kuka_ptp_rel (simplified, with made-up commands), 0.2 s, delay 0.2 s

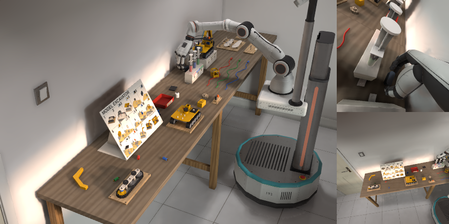R joints 14 53 52 5 88 -117, 768 -67 37, -5 -12 -99, 35 93 -13, 64, tips 21 24 176, 34 109 178, 9 109 177, -14 57 93, -30 56 84. Torso joints 426. Base. Camera -176 2707 1447, 31 -79 -53, -93 -37 0

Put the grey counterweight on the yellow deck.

GRIP(58.3)
SET_thumb({thumb_x 0.0, thumb_y 3.9, thumb_z 0.0})
SET_index({index_x 0.0, index_y -2.4, index_z -0.3})
SET_middle({middle_x 0.0, middle_y -2.6, middle_z -0.3})
